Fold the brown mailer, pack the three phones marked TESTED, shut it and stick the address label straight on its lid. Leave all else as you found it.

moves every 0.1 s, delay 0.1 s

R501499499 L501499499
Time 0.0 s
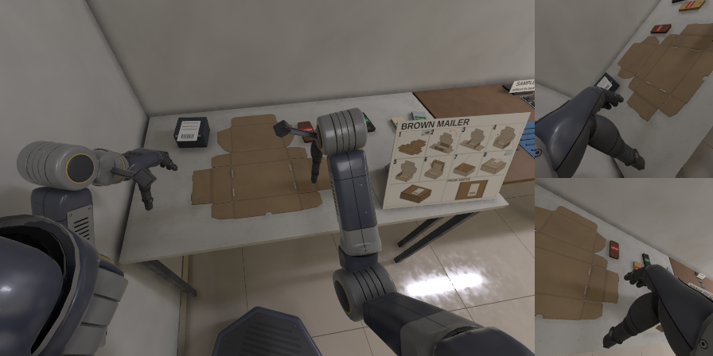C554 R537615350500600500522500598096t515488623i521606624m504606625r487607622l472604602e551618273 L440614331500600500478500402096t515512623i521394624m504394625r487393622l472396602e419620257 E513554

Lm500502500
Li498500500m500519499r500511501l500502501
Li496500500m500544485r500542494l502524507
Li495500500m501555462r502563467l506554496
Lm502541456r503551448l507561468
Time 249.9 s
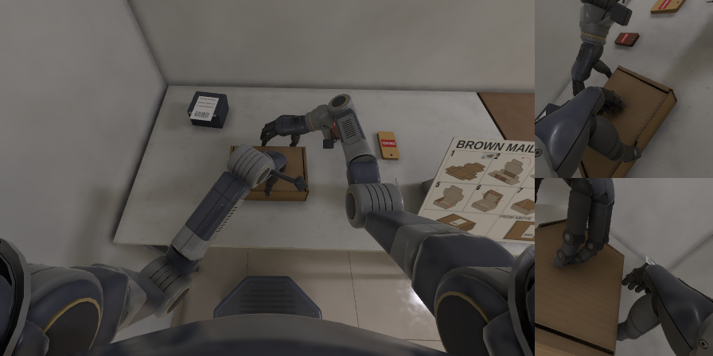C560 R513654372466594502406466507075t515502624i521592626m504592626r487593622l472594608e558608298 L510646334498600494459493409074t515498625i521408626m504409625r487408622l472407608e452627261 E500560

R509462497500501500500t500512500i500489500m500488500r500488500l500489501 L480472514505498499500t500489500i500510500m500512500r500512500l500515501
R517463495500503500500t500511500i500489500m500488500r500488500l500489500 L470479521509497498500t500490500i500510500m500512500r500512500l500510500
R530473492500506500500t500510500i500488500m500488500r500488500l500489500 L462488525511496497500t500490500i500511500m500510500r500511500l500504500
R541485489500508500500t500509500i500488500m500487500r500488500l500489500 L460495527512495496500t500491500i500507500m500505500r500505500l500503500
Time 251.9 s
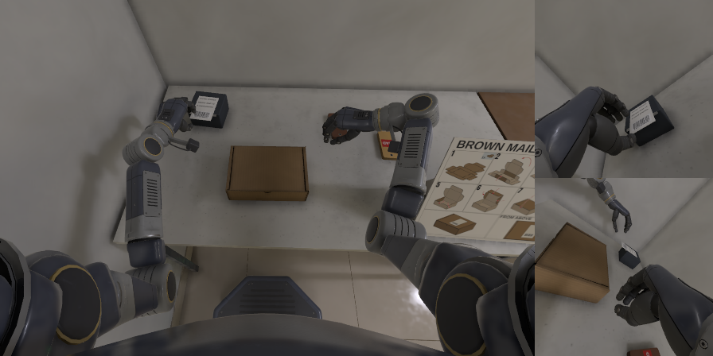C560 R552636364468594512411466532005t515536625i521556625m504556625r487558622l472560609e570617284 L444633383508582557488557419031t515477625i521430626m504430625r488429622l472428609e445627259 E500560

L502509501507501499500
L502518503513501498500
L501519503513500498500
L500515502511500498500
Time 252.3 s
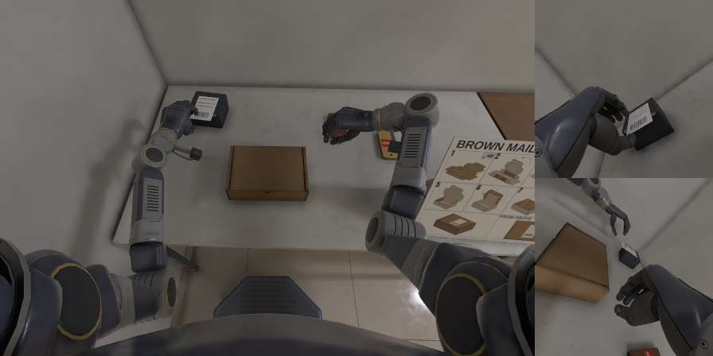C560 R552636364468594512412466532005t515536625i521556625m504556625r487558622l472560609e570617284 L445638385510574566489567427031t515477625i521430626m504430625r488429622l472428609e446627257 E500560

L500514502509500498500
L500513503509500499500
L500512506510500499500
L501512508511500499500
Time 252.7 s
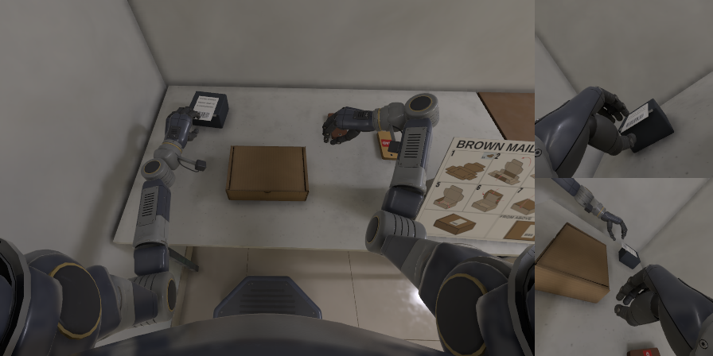C560 R552636364468594512411466532005t515536625i521556625m504556625r487558622l472560609e570617284 L445644387512564576490577437031t515477625i521430626m504430625r488429622l472428609e446628256 E500560

L502509513509499499500
L502505521
L503501522
L502500518
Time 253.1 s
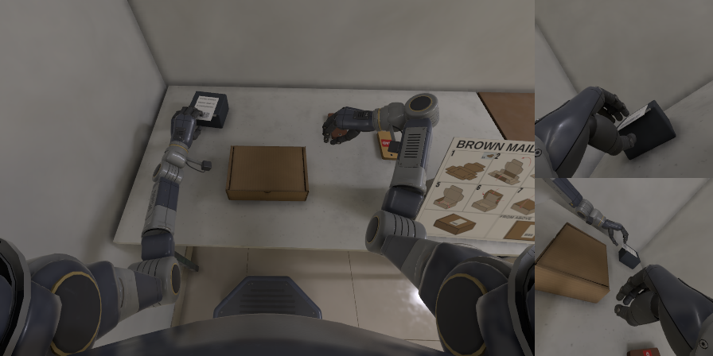C560 R552636364468594512411466532005t515536625i521556625m504556625r487558622l472560609e570617284 L446648395512556582492583444031t515477625i521430626m504430625r488429622l472428609e447626263 E500560

L502499511
hold
hold
hold
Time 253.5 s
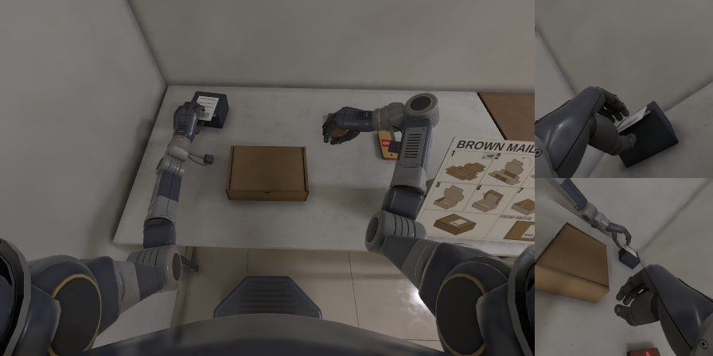C560 R552636364468594512411466532005t515536625i521556625m504556625r487558622l472560609e570617284 L446648399512556582492583444031t515477625i521430626m504430625r488429622l472428609e447625268 E500560

hold
Lt500494500i500506500m500505500r500505500l500505500
hold
Lt500494500i500506500m500505500r500506500l500505500
Lt500495500i500506500m500505500r500506500l500506500
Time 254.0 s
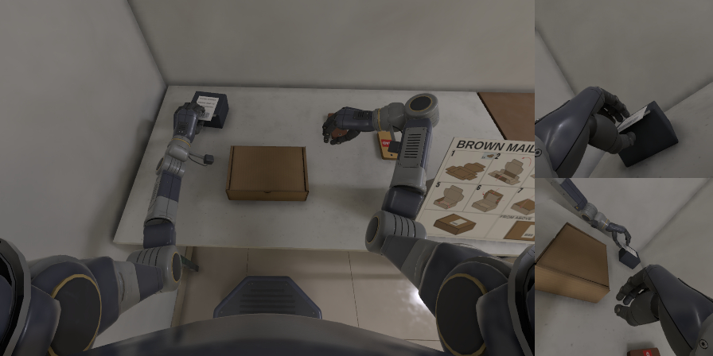C560 R552636364468594512412466532005t515536625i521556625m504556625r487558622l472560609e570617284 L446648399512556582492583444023t515473625i521434626m504434625r488433622l472431610e447625268 E500560

Lt500495500i500506500m500505500r500506500l500506500
Lt500495500i500506500m500506500r500506500l500506500
Lt500495500i500506500m500506500r500506500l500506500
Lt500495500i500506500m500506500r500506500l500506500
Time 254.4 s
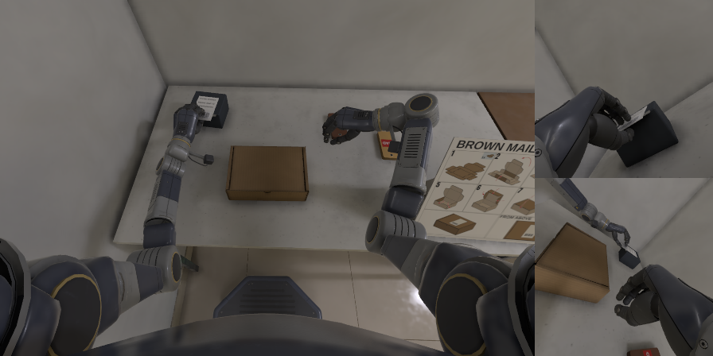C560 R552636364468594512412466532005t515536625i521556625m504556625r487558622l472560609e570617284 L446648399512556582492583444011t515467625i521441626m504440626r487440622l472438610e447625268 E500560

Lt500495500i500507500m500506500r500506500l501506500
Lt500494499i500502499m500506499r500505500l501505500
Lt500496499i500503499m500502499r500504500l500504500
Lt501493498i500506498m500503498r500506499l500505500
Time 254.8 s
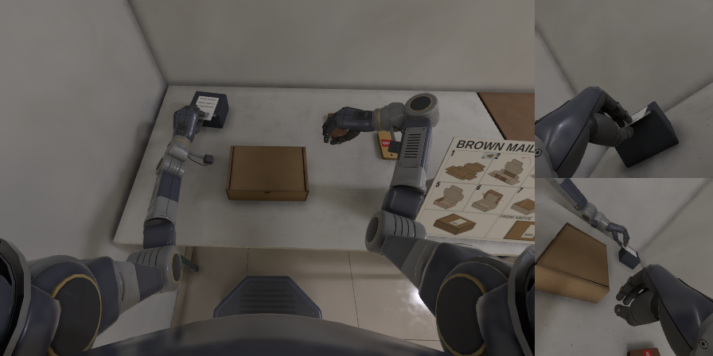C560 R552636364468594512412466532005t515536625i521556625m504556625r487558622l472560609e570617284 L446647399512556582492583445003t515464625i521446627m504445627r487447622l473446610e447625269 E500560

Lt501490496i499508497m501504497r500503499
Lt501487496i499509497m501505498r501503499
Lt501488496r501504498
hold
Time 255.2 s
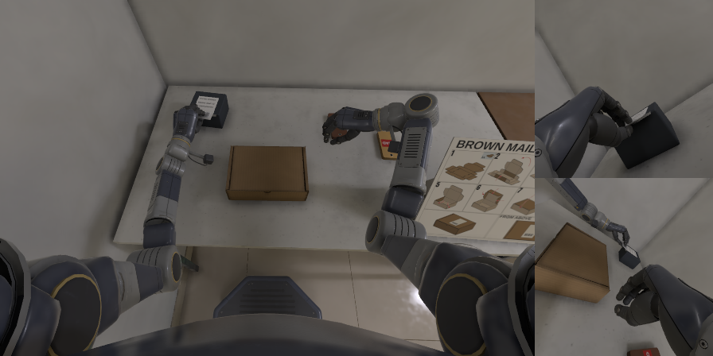C560 R552636364468594512412466532005t515536625i521556625m504556625r487558622l472560609e570617284 L446647399512556582492583445000t515461624i521447626m504446625r487449622l472450610e447625269 E500560

hold
hold
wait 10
L499501499
L499495499
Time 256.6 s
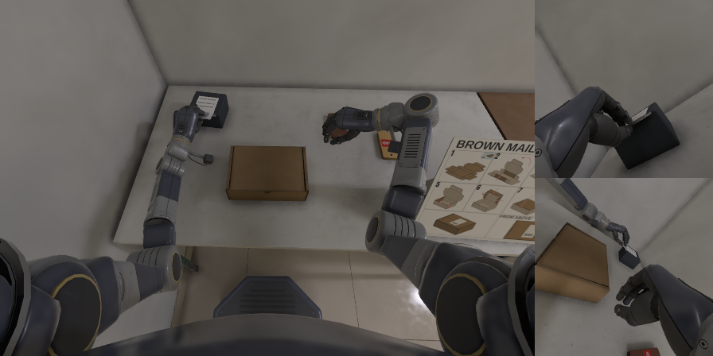C560 R552636364468594512412466532005t515536625i521556625m504556625r487558622l472560609e570617284 L446647399512556582492583445000t515461624i521447626m505447626r487449622l472451610e447625269 E500560

L499487499
L499480498
L500475498
L500474498
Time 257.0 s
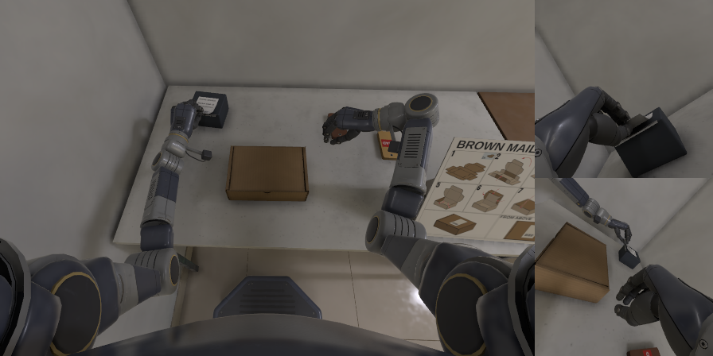C560 R552636364468594512411466532005t515536625i521556625m504556625r487558622l472560609e570617284 L446641399512556582492583444000t515459624i521448626m505447625r488452621l472451610e446625267 E500560

L500475499
L500475499
L500474499
L500475499
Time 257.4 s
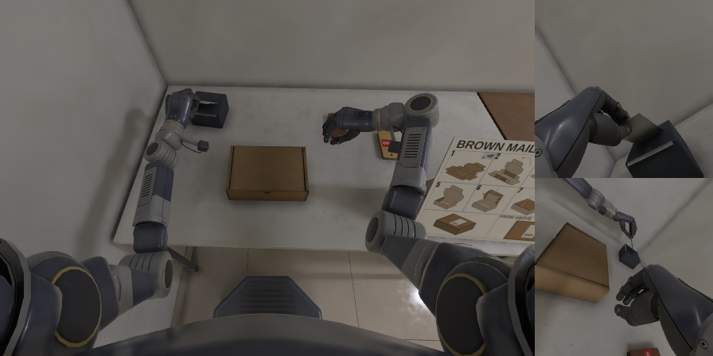C560 R552636364468594512412466532005t515536625i521556625m504556625r487558622l472560609e570617284 L446630399512556582492583444000t515459624i521448626m505447625r488452621l472451610e443625266 E500560

L500478499
L500486499
hold
hold
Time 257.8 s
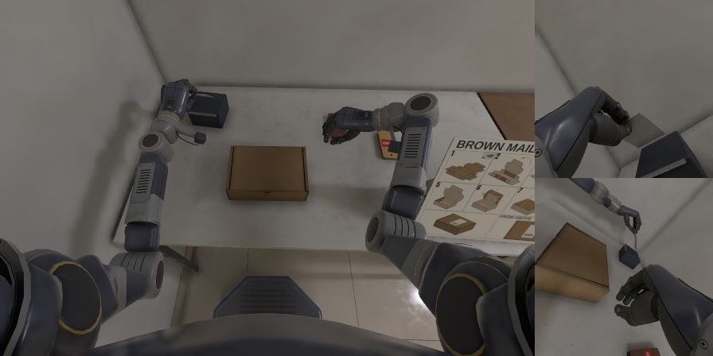C560 R552636364468594512411466532005t515536625i521556625m504556625r487558622l472560609e570617284 L446623399512556582492583444000t515459624i521448626m505447625r488452621l472451610e438625266 E500560

R500497499 L501499497501500500500
R497484500 L505500487502500500500
R491472501 L511500476503500499500
R477472503500502501500 L515500468504500499500
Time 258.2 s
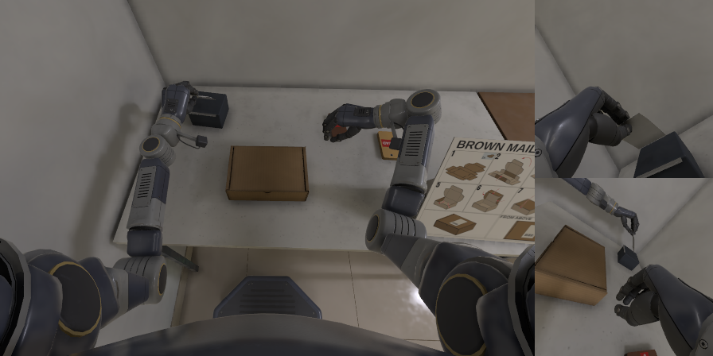C560 R551632364468594512412466532005t515536625i521556625m504556625r487558622l472560609e570616284 L448623395512555583492584446000t515459624i521448626m505447625r488452621l472451610e440625263 E500560

R462479506501505502500 L518501463505500499500t502492497i500508497
R453489508501507502500 L518502460505500499500
R450496509501507502500 L518501460505500499500
R449500509501507502500 L517501463505500499500
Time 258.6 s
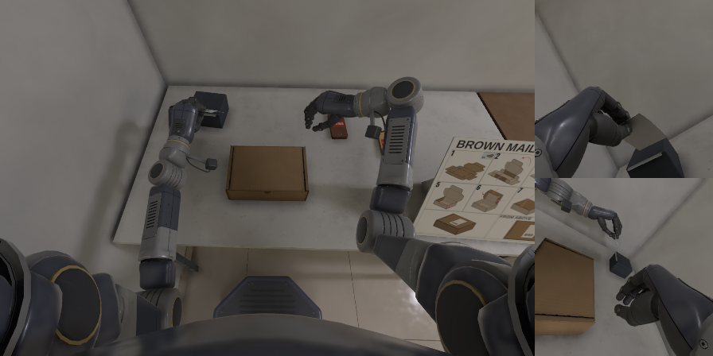C560 R534624368467593515415464538005t515536625i521556625m504556625r487558622l472560609e565617285 L456623379513549586493587452000t515459624i522449626m505447625r488452621l472451610e450628248 E500560

R450501509502507502500 L516501466505500500500
R450500509502507502500 L514501472504500500500
R450500509501507502500 L510501479503500500500
R452500509501507502500 L506500488
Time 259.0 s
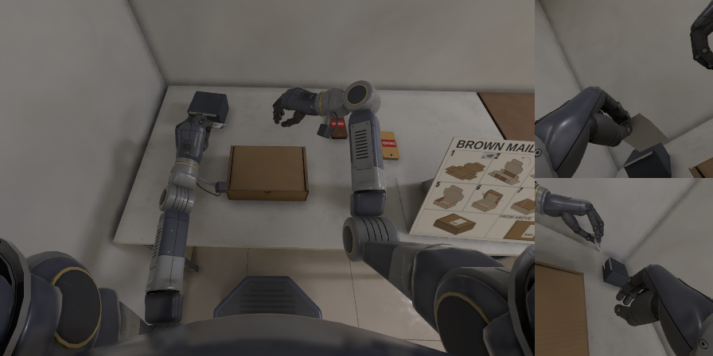C560 R512625372466592520420461546005t515536625i521556625m504556625r487558622l472560609e558619283 L462624366513543589494590457000t516459624i522449626m505447625r488452621l472451610e456627234 E500560

R455501509502507502500 L502500496
R462501507502506502500
R472500504501504501500
R485499502501502501500
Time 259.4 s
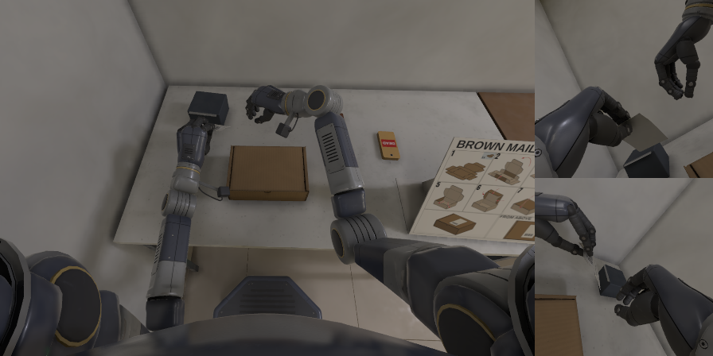C560 R494625376466591524426458553005t515536625i521556625m504556625r487558622l472560609e552618284 L463624364513542590494591458000t516459624i522449626m505447625r488452621l472451610e457627231 E500560

Lm500504498
hold
hold
hold
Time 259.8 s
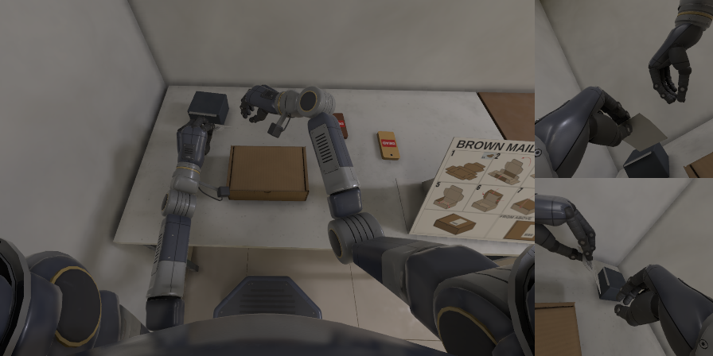C560 R491625377465590525427457553005t515536625i521556625m504556625r487558622l472560609e550618284 L463624364513542590494591458000t515459624i522449626m505448625r488452621l472451610e457627231 E500560

hold
hold
R501500499
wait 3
B499497501
B496488504
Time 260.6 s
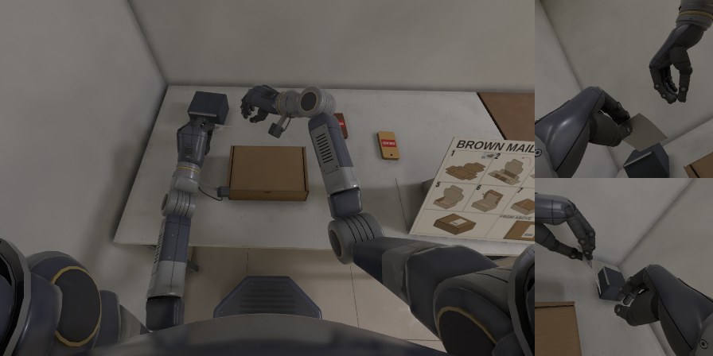C560 R492625377465590525427457553005t515536625i521556625m504556625r487558622l472560609e550618284 L463624364513542590494591458000t515459624i522449626m504448625r488452621l472451610e457627231 E500560

B493476508
B489464511
B486453514
B484446517
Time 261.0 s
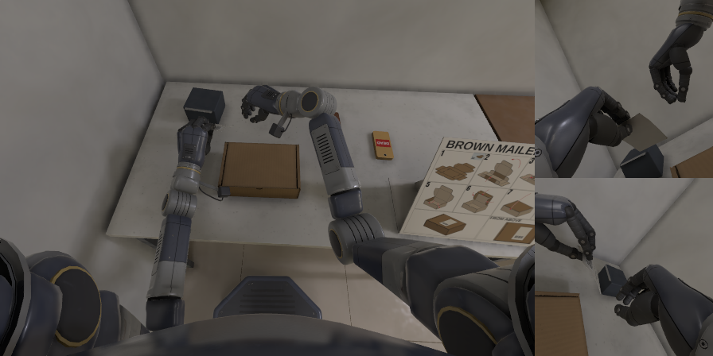C560 R493625376466591525427458553005t515536625i521556625m504556625r487558622l472560609e550618284 L464624364513542590494591458000t515459624i522449626m504448625r488452621l472451610e456627232 E500560

B483442518
B483441519
B483443518
B484448517
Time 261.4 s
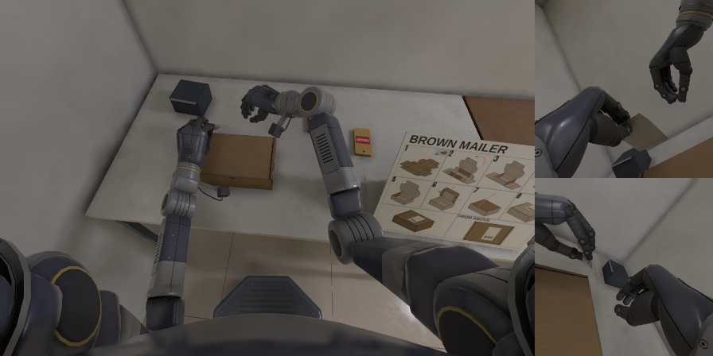C560 R491625377465590525427457553005t515536625i521556625m504556625r487558622l472560609e547618285 L463624364513542590494591458000t515459624i522449626m504448625r488452621l472451610e454627233 E500560

B487455514
B490465511
B493476508
B496489504
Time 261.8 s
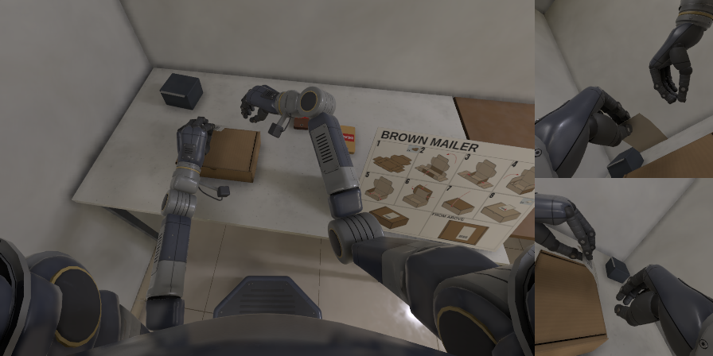C560 R491625377465590525427457553005t515536625i521556625m504556625r487558622l472560609e548618285 L463624365513542590493591458000t515459624i522449626m504448625r488452621l472451610e454627232 E500560

R496500499500500499500
hold
hold
hold
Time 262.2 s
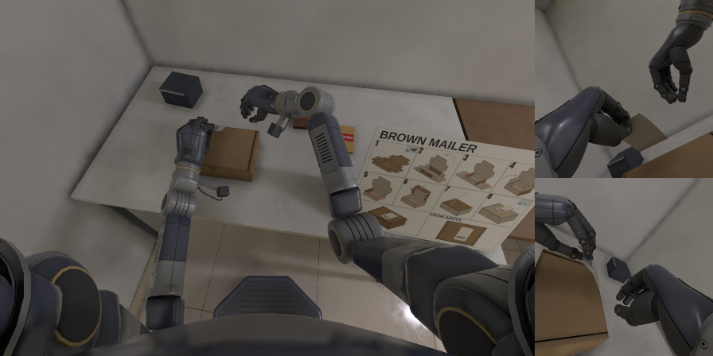C560 R491625377466591525427458553005t515536625i521556625m504556625r487558622l472560609e551618284 L463624364513542590494591458000t515459624i522449626m504448625r488452621l472451610e458627231 E500560

hold
L504504498500499500500
L505510499
L505512499500498500500
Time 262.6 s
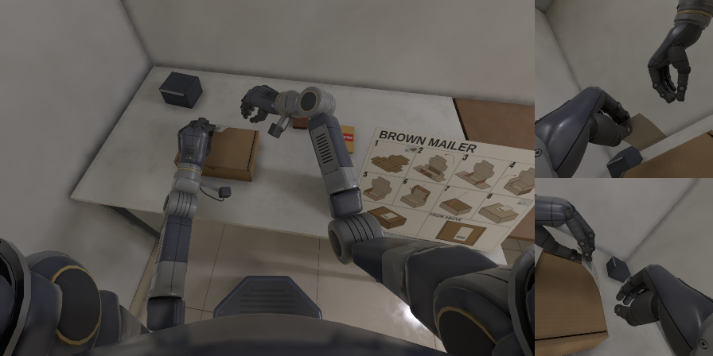C560 R491625377466591525427458553005t515536625i521556625m504556625r487558622l472560609e550618284 L464625364512542590494591458000t515459624i522449626m504448625r488452621l472451610e457627231 E500560

L504512499
R500499499 L503512498e506500501
L502510497e507499500
L500509495499500500500e506499498
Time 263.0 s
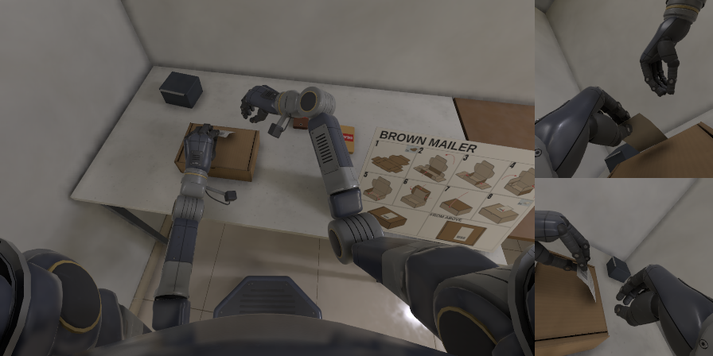C560 R491625377466591525427458553005t515536625i521556625m504556625r487558622l472560609e550618284 L466631364511542590495591458000t515459624i522449626m504448625r488452621l472451610e459626231 E500560

L500508493498500501500e505498496
L499509492498500501500e506498495
R498500499 L499508491498500500500e506498495
R489506500 L500508492496500500500e505498495
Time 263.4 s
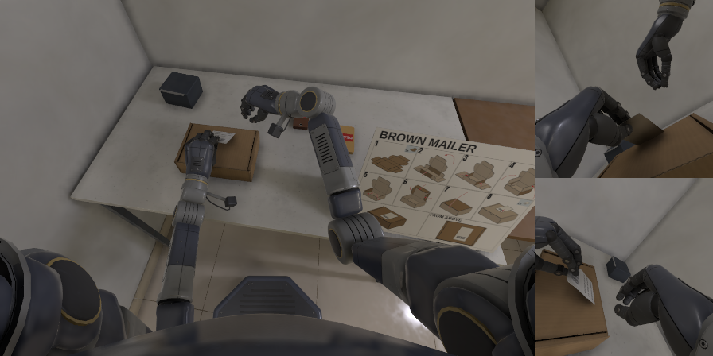C560 R491625377466591525427458553005t515536625i521556625m504556625r487558622l472560609e550618284 L465635361510545589494589456000t515459624i522449626m504448625r488452621l472451610e462626229 E500560

R479511501 L500508494495500501500e503498495
R474514501 L499508494494500501500
R474514502 L499509494494500500500
R474514502 L500509495494500500500
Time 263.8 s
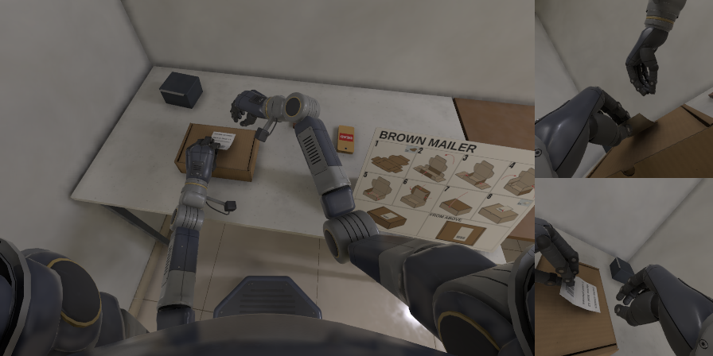C560 R482631378466591525427458553005t515536625i521556625m504556625r487558622l472560609e548617284 L465639358510552585493586449000t515459624i522449626m504448625r488452621l472451610e464625227 E500560

R474514501 L500508496494500501500
R474514499 L499505497
R475514497
R479518495
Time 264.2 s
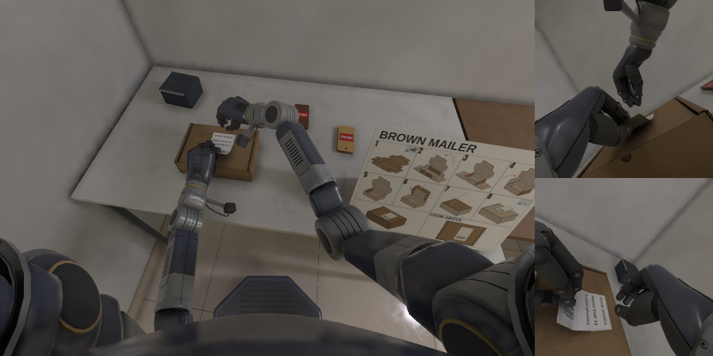C560 R471637378466591525427458553005t515536625i521556625m504556625r487558622l472560609e544615286 L465643357510557581493582443000t516459624i522449626m504448625r488452621l472451610e463624225 E500560

R485520494
R492519495500501501500
R498516498
R500510499
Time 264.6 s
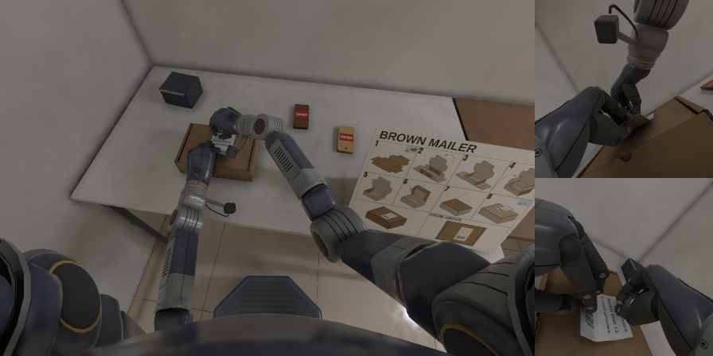C560 R465645377465590525427457554003t515538624i521556625m504556625r487558622l472560609e541615285 L465643357509557581493582443000t516459624i522449626m504448625r488452621l472451610e463625225 E500560

R501508498500500499500
Rt499494501
Rt499492502
Rt499491502
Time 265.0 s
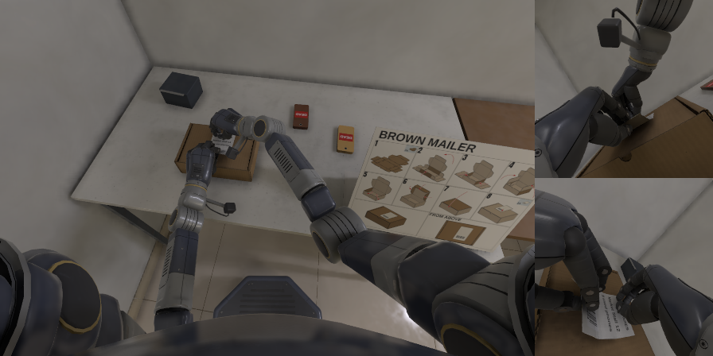C560 R465646377465590526428457554000t516542622i521556625m504556625r487558622l472560609e541616285 L465643357509557581493582443000t516460624i522449626m504448625r488452621l472451610e463625226 E500560

Rt499490503
Rt499489503
Rt499489503 L500500499t502492498i498508497m500505497
Rt499488503
Rt499487504
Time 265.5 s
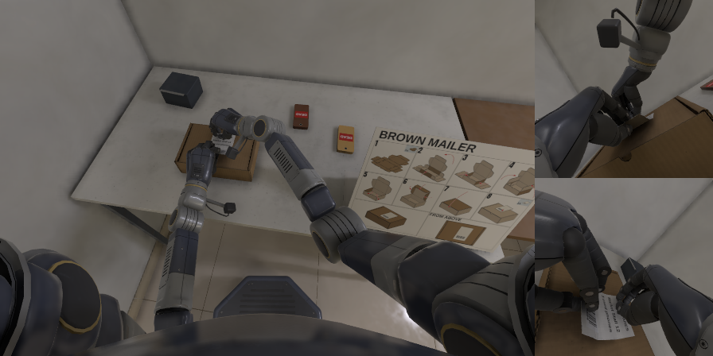C560 R465646377465590526428457554000t516541623i521556625m504556625r487558622l472560609e541615285 L465643357510557581493582443000t515460624i521449626m504448625r488452621l472451610e463625226 E500560

Rt498486504
Rt498485504
R501507498 Lt501495499i500504499m500502499
Rt498485503 L500499500t500499500i500499500m500499500
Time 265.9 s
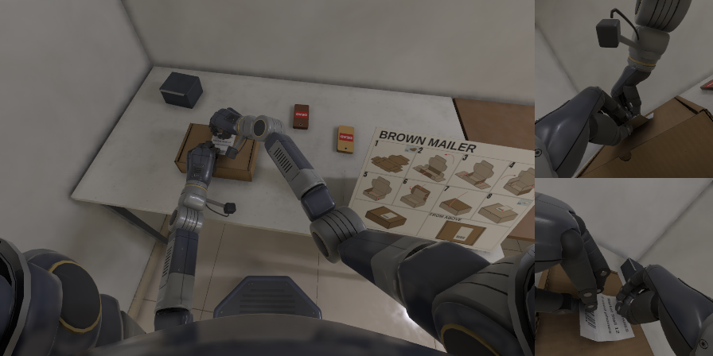C560 R465646377465590526428457554002t515540624i521556625m504556625r487558622l472560609e541615286 L465643357510557581493582443000t516460624i520449625m504448624r488452621l472451610e463625226 E500560

Rt498485503 L500498500t500501500i500498500m500498500r500498500l500498500
Rt498484503 Lt500503500i500496500m500497500r500497500l500497500
Lt500504500i500496500m500496500r500495500l500495500
Rt498483503 L500498499t500509500i500490500m500492501r500492500l500488500
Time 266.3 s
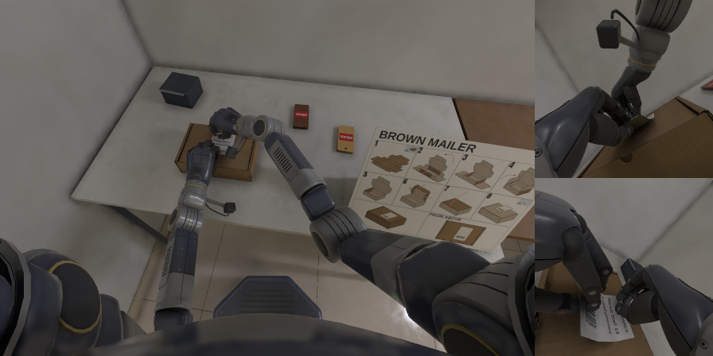C560 R464645378465590526428456554002t515539624i521556625m504556625r487558622l472560609e541615286 L465642357509557581493582443001t516462625i520446626m504446625r488450621l472448610e463625226 E500560

Lt499510500i500491500m500492501r500491500l500489500
Lt499509499r500489501
Rt498482502 L500498496t499507499m500497500l500494500
L499498491t499504499
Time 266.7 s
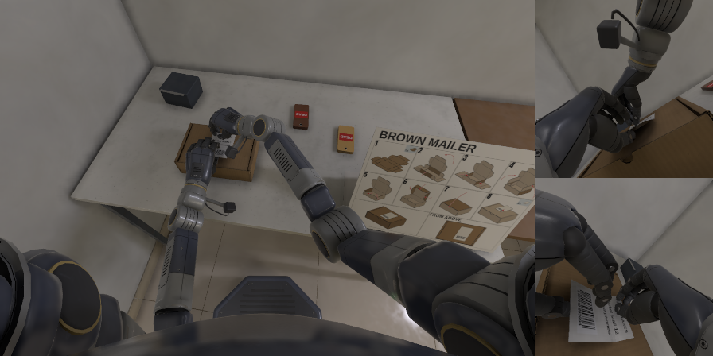C560 R464645377465590526428456554003t516539624i521556625m504556625r487558622l472560609e541615285 L465642357509557581493582443020t516472624i520437626m504438626r488439621l472437610e463625225 E500560

L499499486
Rt494484502 L499499485
Rt491486502 L499498484t499500500
Rt489488502 L499499484t499499500
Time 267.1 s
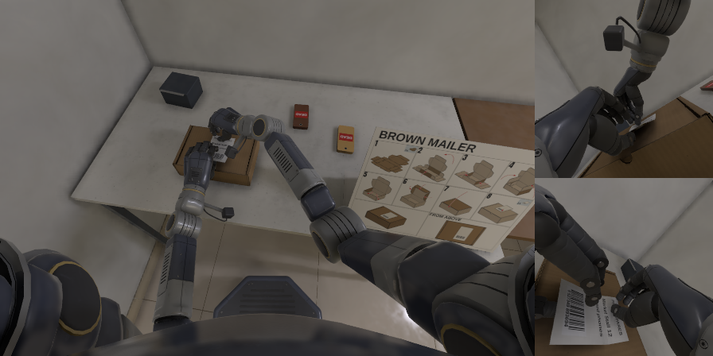C560 R464645377465590525428457554008t521534624i521556625m504556625r487558622l472560609e541615285 L464642353509557582493582444023t515475624i520437626m504437625r488436621l472434610e464623223 E500560

Rt487488502 L498497481
Rt486489502 L496495475t500498500
Rt487489502 L488493476t501497500
Rt487489501 L477490479t501497500
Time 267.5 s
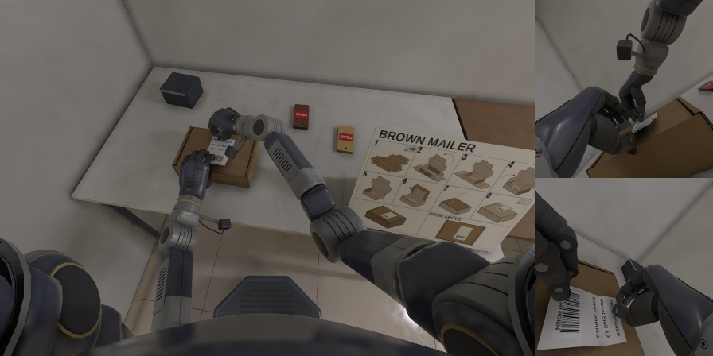C560 R464645377465590525428457554006t518535625i521556625m504556625r487558622l472560609e541615287 L462640345509557582493582443021t514473624i520437626m504437625r488436621l472434610e468620216 E500560

Rt487489501 L469488484
L466487490e488500494
L468488495
L473490498
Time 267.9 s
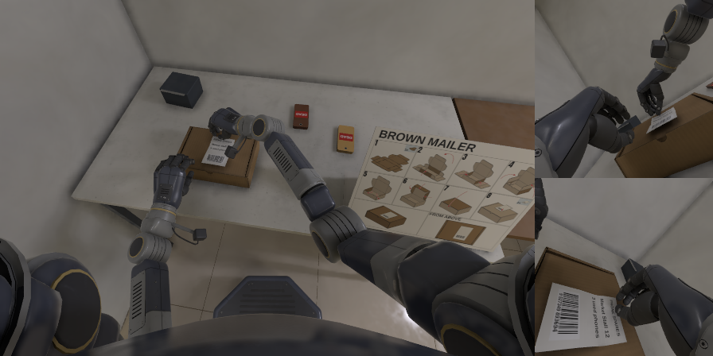C560 R464645377465590525428457554004t514537624i521556625m504556625r487558622l472560609e541615286 L449635338510557582493582443019t515470624i520437626m504437625r488436621l472434610e465618211 E500560

L482494500
Rt492488501 L493498501
hold
hold
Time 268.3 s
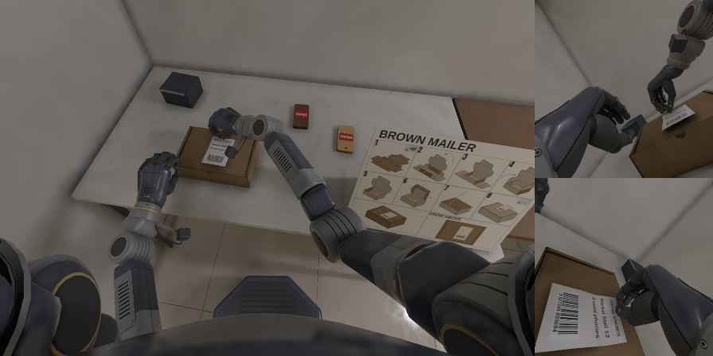C560 R464645377465590525428457554004t513537624i521556625m504556625r487558622l472560609e541615286 L442632338510557582493582443018t515470624i520437626m504437625r488436621l472434610e463619212 E500560

Rt493488502
hold
Rt494488502 L501501501
hold
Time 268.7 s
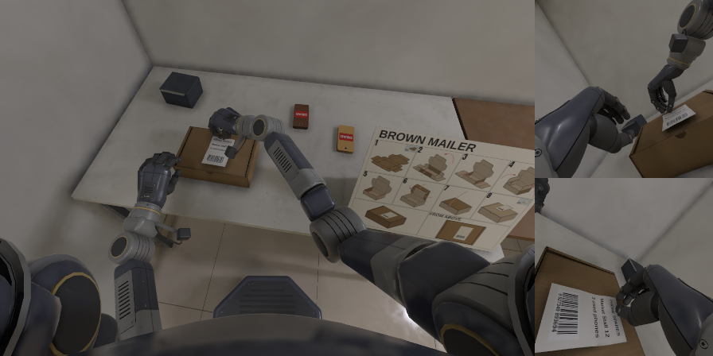C560 R464645377465590526428457554004t513537624i521556625m504556625r487558622l472560609e541615286 L442632338509557582493582443018t515470624i520437626m504437625r488436621l472434610e463619212 E500560

Rt495487502
L500500501
hold
Rt495487502
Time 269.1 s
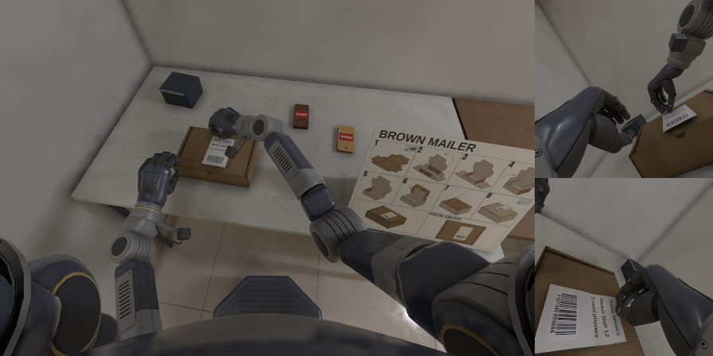C560 R464645377465590526428457554004t514537624i521556625m504556625r487558622l472560609e541615286 L442632338509557582493582443018t515470624i520437626m504437625r488436621l472434610e463619212 E500560

hold
hold
Rt495487502
hold
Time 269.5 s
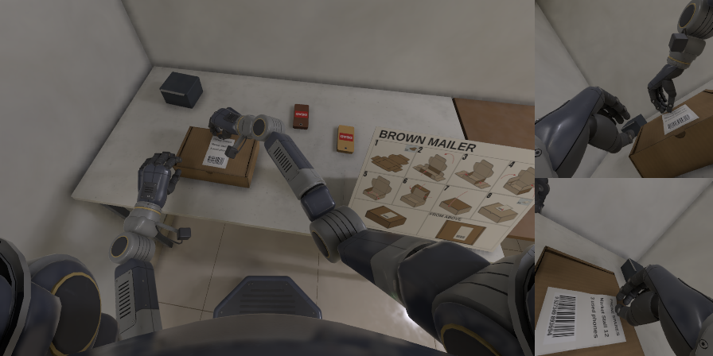C560 R464645377465590526428457554004t514537624i521556625m504556625r487558622l472560609e541615286 L442632338509557582493582443018t515470624i520437626m504437625r488436621l472434610e463619212 E500560

R502508500t496487502
R502503500
R502497500
R502492499
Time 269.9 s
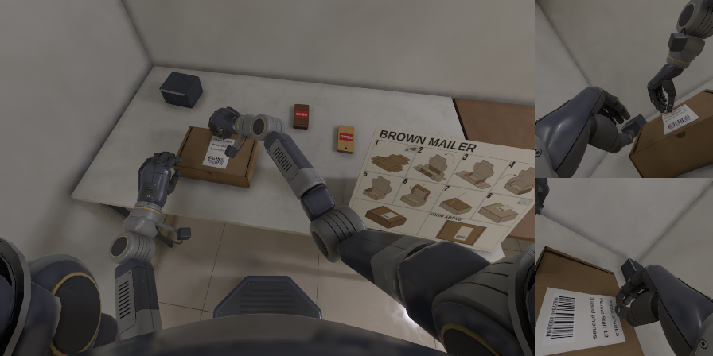C560 R464645377466590525427457554006t514535625i521556625m504556625r487558622l472560609e541615286 L442633338509557581493582443018t515470624i520437626m504437625r488436621l472434610e463619212 E500560

R503490497t498492501
R501492487t500499500
R498497477t503508499
R496500471t504510498
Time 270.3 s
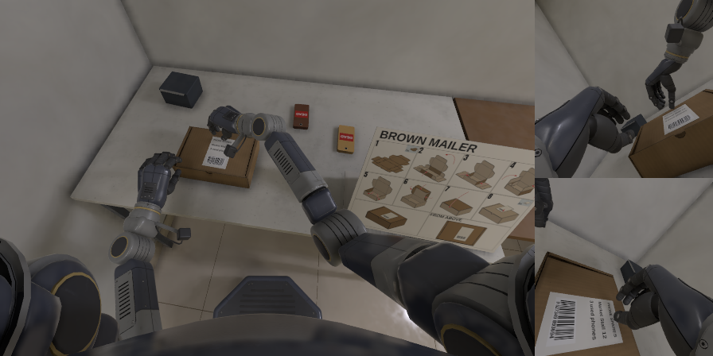C560 R465642373466591525427458554015t511526626i521556625m504556625r487558622l472560609e542616284 L442633337509557581493582443018t515470624i520437626m504437625r488436621l472434610e463619211 E500560

R497500472t503509498
R498505481t502505499
R500510493
R500511499
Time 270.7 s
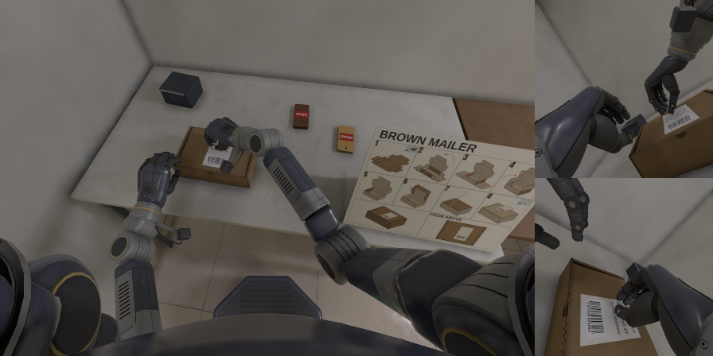C560 R463643364466591525427458554005t515536624i521556625m504556625r487558622l472560609e544621276 L442632337509557581493582443018t515470624i520437626m504437625r488436621l472434610e463619212 E500560

R500510500
R501506499
R501504499
R500499499t499496501
